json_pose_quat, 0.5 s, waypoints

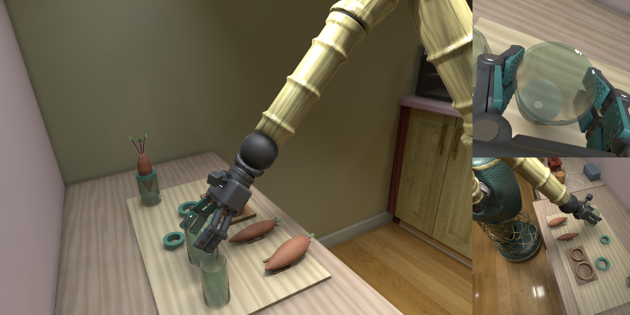R 754 -82 108, 56 48 -67, 65 -76 0, 69. Camera 536 457 532, 20 -90 -39, -98 -18 -7
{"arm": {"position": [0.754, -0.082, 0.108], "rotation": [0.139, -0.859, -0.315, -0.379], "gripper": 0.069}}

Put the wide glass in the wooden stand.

{"arm": {"position": [0.754, -0.082, 0.128], "rotation": [0.140, -0.859, -0.315, -0.379], "gripper": 0.061}}
